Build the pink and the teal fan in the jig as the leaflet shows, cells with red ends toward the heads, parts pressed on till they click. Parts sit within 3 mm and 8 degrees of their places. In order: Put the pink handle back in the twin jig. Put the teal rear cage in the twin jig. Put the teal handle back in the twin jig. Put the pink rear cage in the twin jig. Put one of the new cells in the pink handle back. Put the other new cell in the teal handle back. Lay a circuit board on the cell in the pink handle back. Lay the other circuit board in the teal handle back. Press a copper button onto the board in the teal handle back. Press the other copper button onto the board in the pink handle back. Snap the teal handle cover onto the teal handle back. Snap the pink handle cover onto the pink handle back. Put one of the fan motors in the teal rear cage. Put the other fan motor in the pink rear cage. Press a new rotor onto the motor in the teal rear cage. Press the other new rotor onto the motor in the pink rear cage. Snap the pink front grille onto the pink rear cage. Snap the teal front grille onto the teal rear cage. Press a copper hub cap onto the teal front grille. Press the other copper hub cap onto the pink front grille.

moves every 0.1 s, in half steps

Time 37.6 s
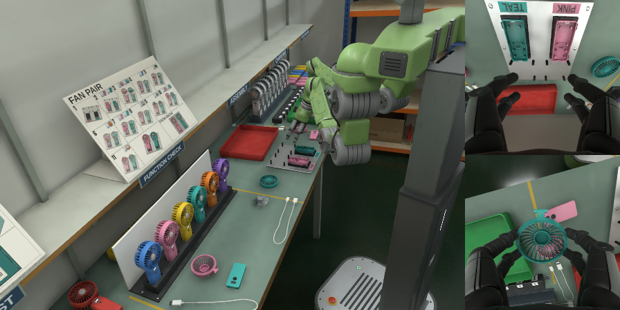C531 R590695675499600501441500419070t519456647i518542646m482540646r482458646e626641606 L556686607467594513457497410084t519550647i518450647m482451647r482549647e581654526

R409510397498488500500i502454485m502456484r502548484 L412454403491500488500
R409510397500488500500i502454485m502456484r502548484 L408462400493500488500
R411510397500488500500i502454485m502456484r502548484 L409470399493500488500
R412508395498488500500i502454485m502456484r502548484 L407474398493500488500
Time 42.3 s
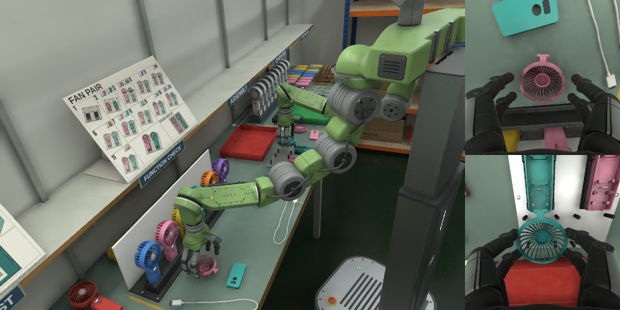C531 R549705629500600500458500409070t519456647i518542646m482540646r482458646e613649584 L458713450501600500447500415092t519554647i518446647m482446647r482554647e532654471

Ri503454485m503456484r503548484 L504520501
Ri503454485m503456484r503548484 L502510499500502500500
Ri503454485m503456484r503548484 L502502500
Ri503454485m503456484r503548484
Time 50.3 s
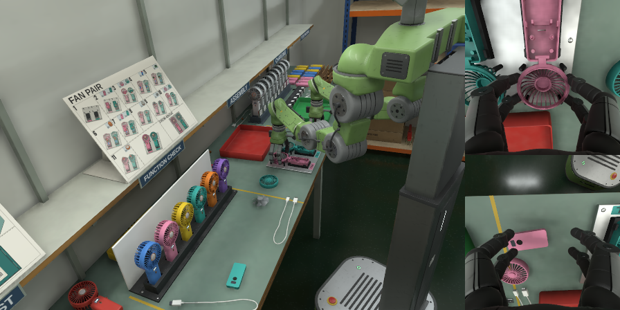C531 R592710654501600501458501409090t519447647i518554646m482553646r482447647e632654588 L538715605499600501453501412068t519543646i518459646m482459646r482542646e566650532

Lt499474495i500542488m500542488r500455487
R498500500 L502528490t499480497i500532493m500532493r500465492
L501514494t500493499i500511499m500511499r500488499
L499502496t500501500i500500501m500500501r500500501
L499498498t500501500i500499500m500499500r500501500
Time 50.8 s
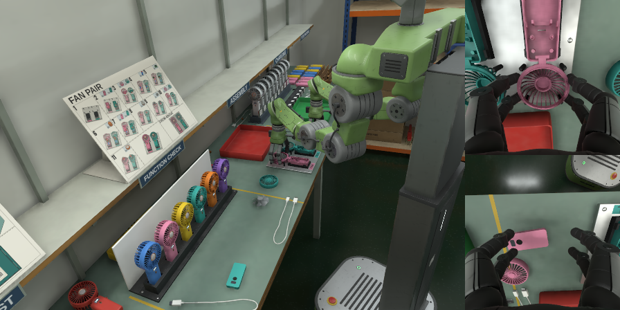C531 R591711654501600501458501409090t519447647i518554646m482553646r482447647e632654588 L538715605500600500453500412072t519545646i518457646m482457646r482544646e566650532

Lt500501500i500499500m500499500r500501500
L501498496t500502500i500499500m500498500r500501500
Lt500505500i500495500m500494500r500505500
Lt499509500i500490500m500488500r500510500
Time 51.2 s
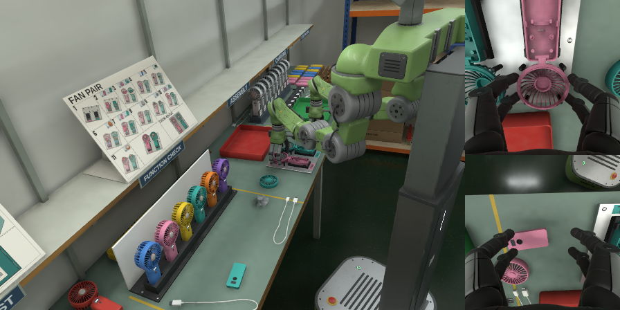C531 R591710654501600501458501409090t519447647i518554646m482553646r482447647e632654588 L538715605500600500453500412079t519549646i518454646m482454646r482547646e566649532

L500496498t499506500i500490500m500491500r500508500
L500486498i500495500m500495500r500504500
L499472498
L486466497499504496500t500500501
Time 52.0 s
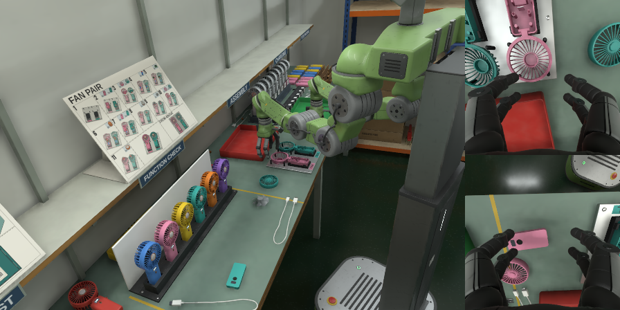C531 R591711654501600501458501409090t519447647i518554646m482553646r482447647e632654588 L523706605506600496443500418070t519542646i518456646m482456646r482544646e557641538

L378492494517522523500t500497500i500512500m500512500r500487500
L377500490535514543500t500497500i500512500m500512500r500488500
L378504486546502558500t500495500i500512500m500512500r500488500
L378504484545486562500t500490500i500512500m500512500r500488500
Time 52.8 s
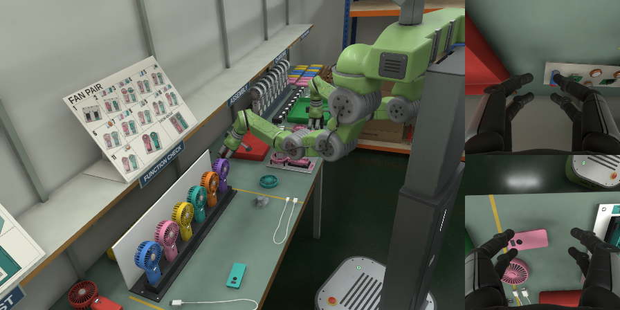C531 R591711654501600501458501409090t519447647i518554646m482553646r482447647e632654588 L470707604453585524455500411029t519523646i518478646m482478646r482522646e550655527

L402512500500494500500t500489496i500521493m500521493r500479493
L433514497499506498500t500497500i500502500m500501500r500499500
L460512497499512498500t500489497i500512496m500512496r500488496
L484508496500510498500t500502502i500491503m500491503r500509503
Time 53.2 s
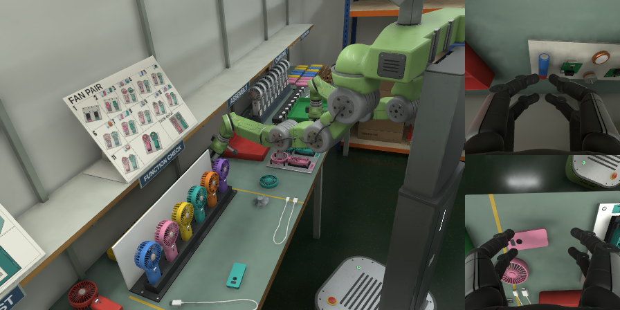C531 R591710654501600501458501409090t519447647i518554646m482553646r482447647e632654588 L457710604456586525451500413010t519515644i518489644m482489644r482511644e539647532

hold
Li500491503m500491503r500509503
L502498500
hold
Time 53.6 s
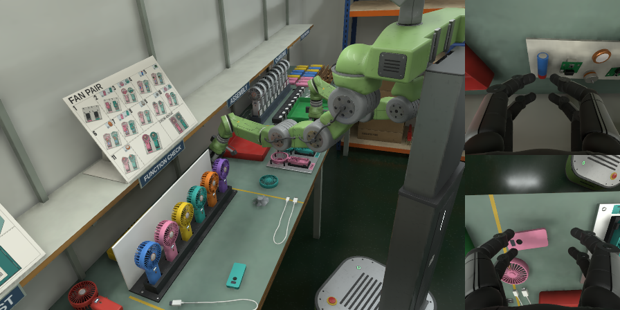C531 R591711654501600501458501409090t519447647i518554646m482553646r482447647e632654588 L457710604456586526450501413022t519519646i518481646m482481646r482519646e538647532

hold
L502508499
L502520500498502500500
L502528500
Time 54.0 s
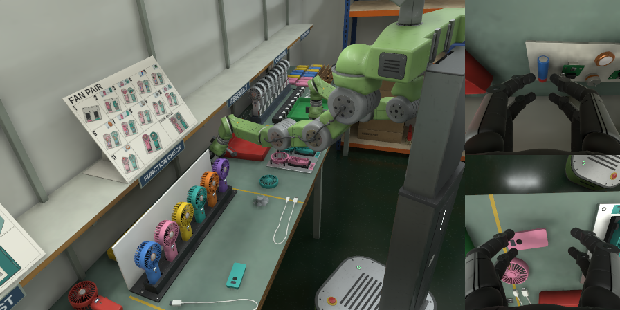C531 R591710654501600501458501409090t519447647i518554646m482553646r482447647e632654588 L457713604457587525450500414023t519519646i518481646m482481646r482519646e538646533

L502524500
L502514499
L503504497
hold
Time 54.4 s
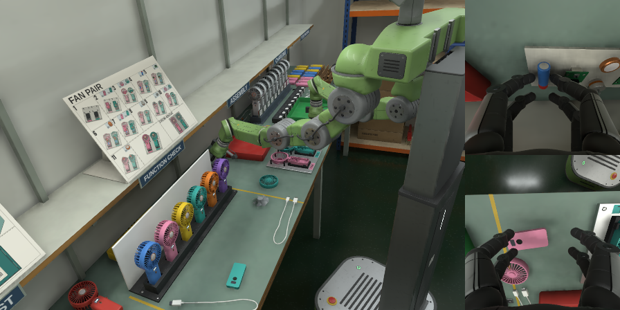C531 R591711654501600501458501409090t519447647i518554646m482553646r482447647e632654588 L457716604457587525450500414023t519519646i518481646m482481646r482519646e537646533

Lt500498500i500502500m500502500r500498500
Lt500496500i500504500m500505500r500496500
Lt500496500
Lt500496500i500504500m500505500r500496500
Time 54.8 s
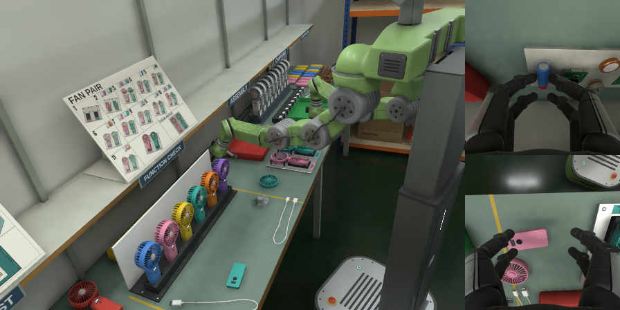C531 R591711654501600501458501409090t519447647i518554646m482553646r482447647e632654588 L457716604457587525450500414016t519516647i518484646m482485646r482516646e537646533

Lt500501500i500504500m500505500r500496500
Li500504500r500496500
Lt500499500i500501500m500501500r500498500
Lt500494498i500505498m500504498r500496498
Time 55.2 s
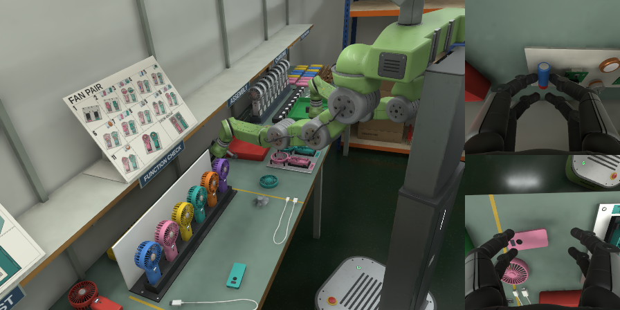C531 R591711654501600501458501409090t519447647i518554646m482553646r482447647e632654588 L457716604457587525450500414016t519517647i518485647m482489646r482512646e537646533

Lt500491497i500510496m500508496r500492496
Lt500491497i500512495m500510496r500491496
hold
Lt500492497
hold
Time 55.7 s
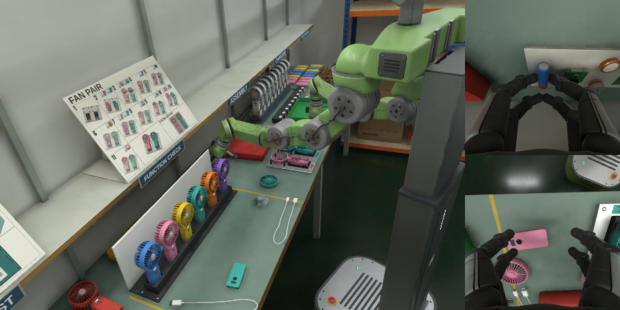C531 R591711654501600501458501409090t519447647i518554646m482553646r482447647e632654588 L457716604457587525450500414013t519515646i518486646m482495644r482507644e537646533

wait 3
L501498496
hold
hold
L503484497
L507470497
L530460497
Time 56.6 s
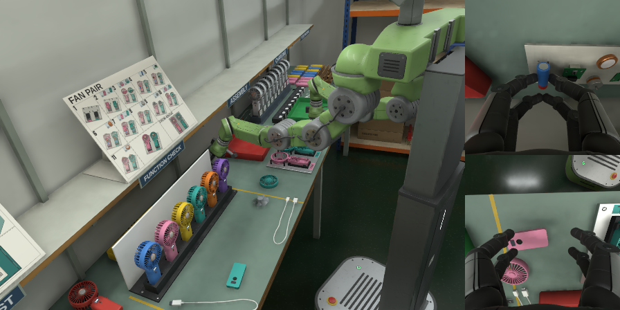C531 R591711654501600501458501409090t519447647i518554646m482553646r482447647e632654588 L457714604457587525450500414013t519515646i518486646m482495644r482507644e538646533

L559460493
L595468487500498500500
L621474485e579552463
L635484484498496500500e581552461
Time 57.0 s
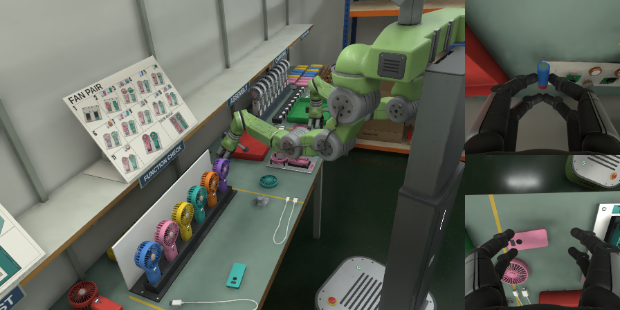C531 R591711654501600501458501409090t519447647i518554646m482553646r482447647e632654588 L474707602456586525450500413013t519515646i518486646m482495644r482507644e551655526

Re497502503 L637486485e577540461
L637490487500496498500
L637490487500496498500
L637490485
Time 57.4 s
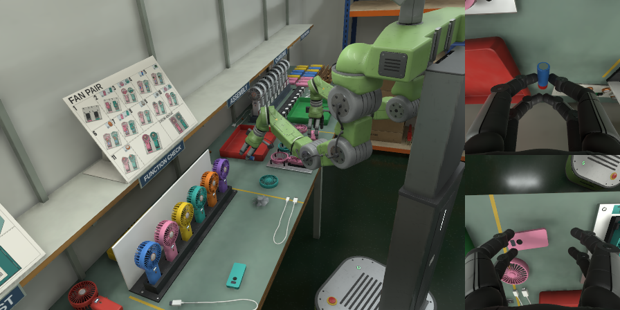C531 R591711654501600501458501409090t519447647i518554646m482553646r482447647e632655588 L502704599456586524453500412013t519515646i518486646m482495644r482507644e566662517

L639490485498496500500
L639490485
L637490485500496498500
L637490485500496498500
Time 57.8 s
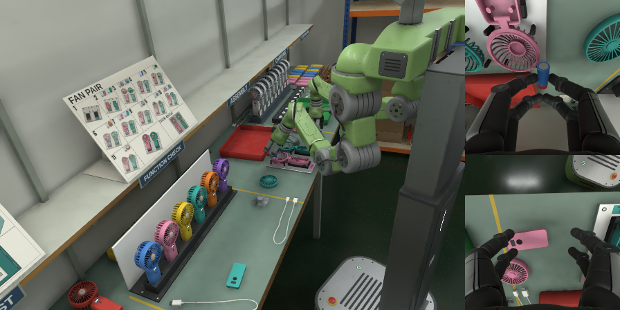C531 R591711654501600501458501409090t519447647i518554646m482553646r482447647e632655588 L530702597455586523455500411013t519515646i518486646m482495644r482507644e577664509

L635492486
L624500486498496500500
L608510488
L574520491
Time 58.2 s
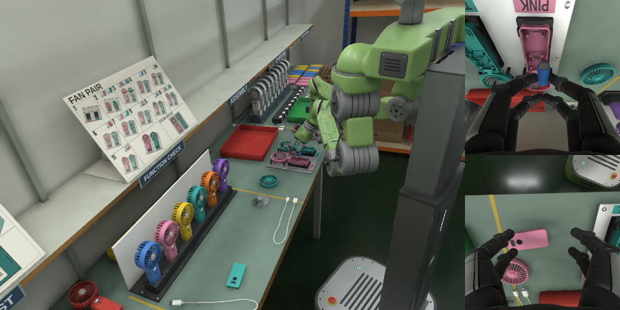C531 R591711654501600501458501409090t519447647i518554646m482553646r482447647e632655588 L555702594454586522457500410013t519515646i518486646m482495644r482507644e583664505

L540524495
L515518495
L505506497500500498500
hold
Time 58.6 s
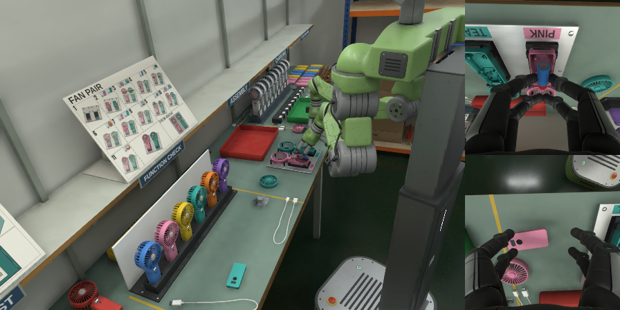C531 R591711654501600501458501409090t519447647i518554646m482553646r482447647e632655588 L560705594455587521457500410013t519515646i518486646m482495644r482507644e584664504

hold
L498508501496500491500
L497518503493500484500
L495522503493500484500
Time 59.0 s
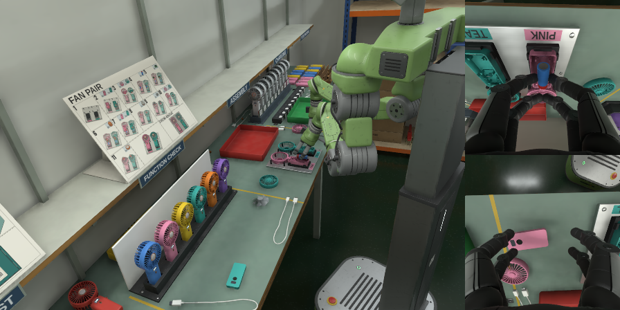C531 R591710654501600501458501409090t519447647i518554646m482553646r482447647e632655588 L560707594460589519457500410013t519515646i518486646m482495644r482507644e584664506

L498520501494500488500
L498514500
hold
L500502498
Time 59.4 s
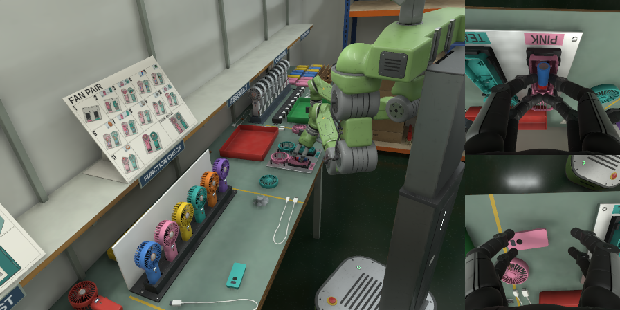C531 R591711654501600501458501409090t519447647i518554646m482553646r482447647e632655588 L560710595464592517457500410013t519515646i518486646m482495644r482507644e583664508

L498502500t500494498i500508498m500503499r500497499
Lt500498499i500503499m500501499r500499499
Lt500501500i500499500m500499500r500501500
Lt500502500i500498500m500499500r500501500
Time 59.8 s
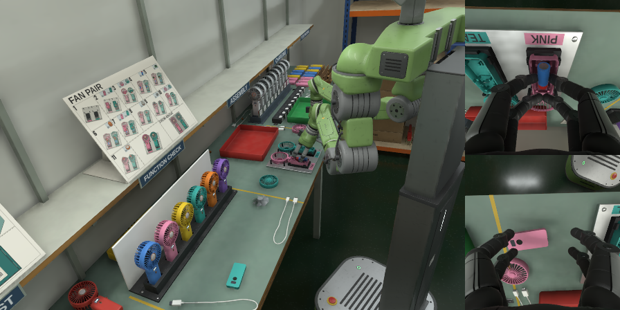C531 R591710654501600501458501409090t519447647i518554646m482553646r482447647e632655588 L560710595464592517457500410013t519516646i518486646m482494644r482508644e583664508

Lt500502500i500497500m500498500r500502500
Lt500503500i500496500m500497500r500503500
Lt500504501i500496501
Lt500504501i500495501
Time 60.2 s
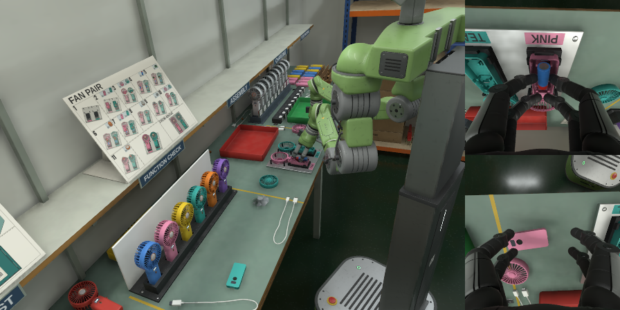C531 R591711654501600501458501409090t519447647i518554646m482553646r482447647e632655588 L560710595465592517457500410015t519516646i518485645m482491644r482511644e583664508

L499498498t500505501i500495502
L499490498499500498500i500494502
L499480498497500493500t500505501
L499482498495500486500t500504501i500497501
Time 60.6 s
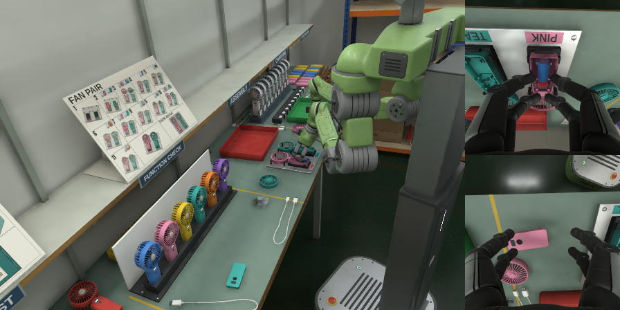C531 R591711654501600501458501409090t519447647i518554646m482553646r482447647e632655588 L559709595466593516457500410022t519519646i518481646m482491644r482511644e583663509

L501490496492500480500t500499500i500501500m500494501r500504501
L500496498493500484500t500497500m500493502r500505502
Lm500493502r500506502
L500498498
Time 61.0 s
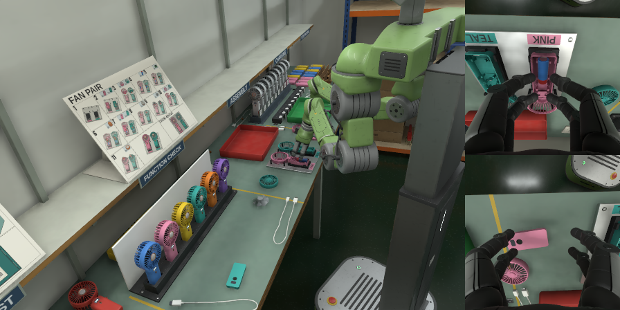C531 R591711654501600501458501409090t519447647i518554646m482553646r482447647e632655588 L560708595476596512457500410022t519519647i518481647m482485646r482515646e581661511

Lt500498500i500503500m500501501r500499501
Lt500495500i500505500m500504501r500497501
Li500505500r500496500
Lt500495500i500505500m500505500r500495500
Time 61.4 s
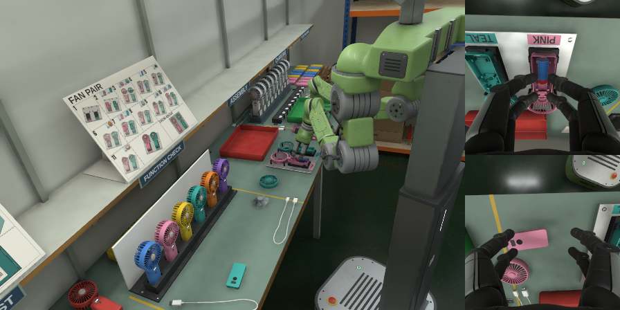C531 R591711654501600501458501409090t519447647i518554646m482553646r482447647e632655588 L560707595476596512457500410014t519515647i518485647m482486647r482515647e581661511

Lt500495500i500505500m500506500r500495500
Lt500495500i500505500m500506500r500495500
Lt500495500i500505500m500506500r500495500
Lt500495500i500505500m500505499r500495500
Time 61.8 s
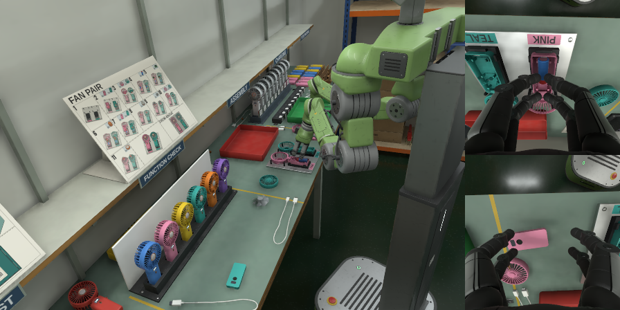C531 R591711654501600501458501409090t519447647i518554646m482553646r482447647e632655588 L560707595476596512457500410002t519509647i518490647m482492647r482509647e581661511

L501500496t500495500i500505500r500495500
L501510496t500497499i500505498m500506498r500495498
L499520496t500494497i500510495m500511495r500490495
L499518496t500496498i500507497m500509497r500493497
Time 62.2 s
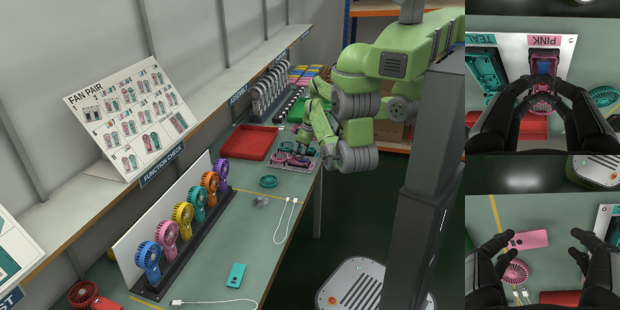C531 R591710654501600501458501409090t519447647i518554646m482553646r482447647e632655588 L560708595476596512457501410000t519506647i518492647m482494647r482507647e581661511

Lt500493497i500510496m500511495r500490496
hold
hold
R486492499501502504500 L499506498t500495498i500509496m500509496r500492496
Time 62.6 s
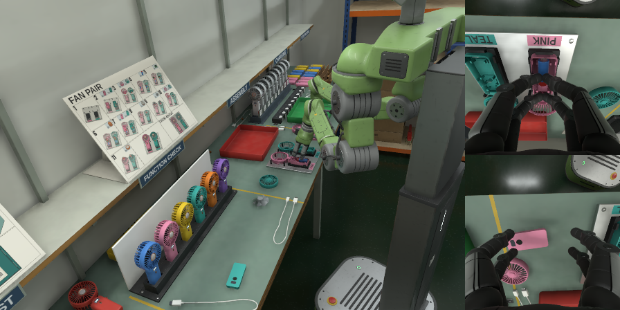C531 R591711654501600501458501409090t519447647i518554646m482553646r482447647e632655588 L560709595476596513457501410000t519506646i518492647m482495647r482507647e581661511

R470482497504506509500 L499500498t500499499i500504498m500503498r500497498
R440468494507512514500 L499488496t500504500i500498500m500496500r500503500
R415458493510518519500 L496478493500500500500t500506500i500495500m500493500r500505500
R393448493513520524500 L481472483497500495500
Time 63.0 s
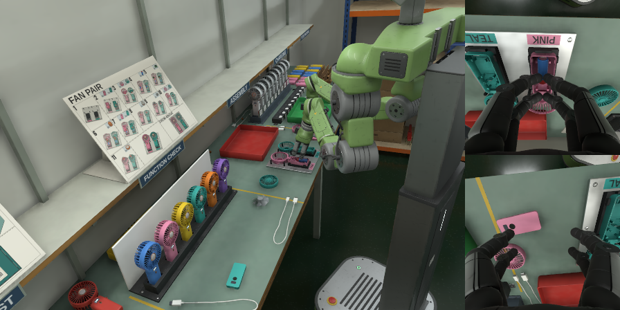C531 R580705654492600506451501413090t519447647i518554646m482553646r482447647e629655588 L559707594476596512457500410002t519509646i518491646m482492647r482509647e581660511

R381444491516522526500 L464478469494500488500
R375440491518524527500 L438486450492498482500i500499500
R373442491518526527500 L420494438489498477500
R374442493519524525500 L418500438487500474500
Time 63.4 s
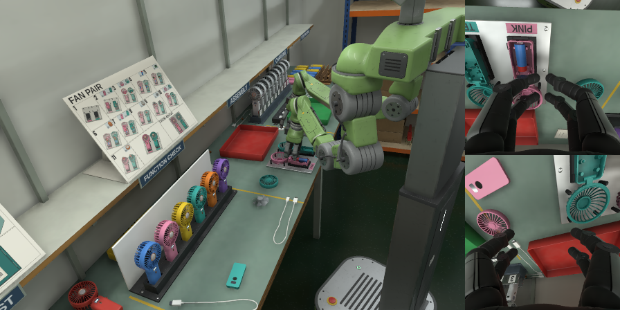C531 R555694653477595520437501423090t519447647i518554646m482553646r482447647e621655587 L549704586487599507458501409008t519512646i518488646m482488647r482512647e577658509

R372442493521524525500 L427500444489500477500
R374442493523524524500 L448500459492500484500
R376446494523524524500 L468498472494500490500
R389456492522522522500 L485498486
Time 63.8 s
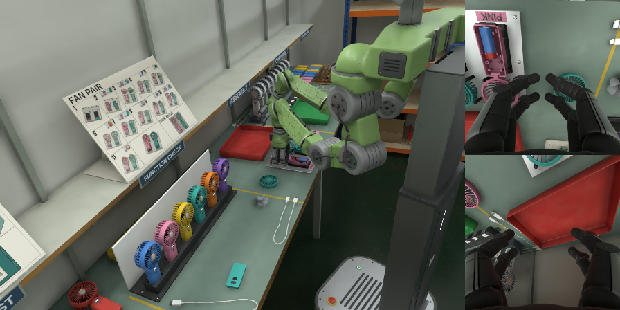C531 R531684652468588536426500433090t519447647i518554646m482553646r482447647e609651586 L538704577500600501457501410008t519512646i518488646m482488647r482512647e571655509

R405472494521518517500
R437494496516512512500
R466510498509506506500
R490514500
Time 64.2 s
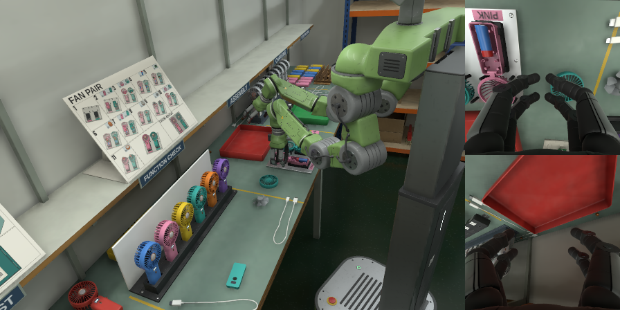C531 R513680652465579550418500442090t519447647i518554646m482553646r482447647e601649584 L536704576501600500457500410008t519512646i518488646m482488647r482512647e571655509

R498504500501500502500
hold
hold
hold
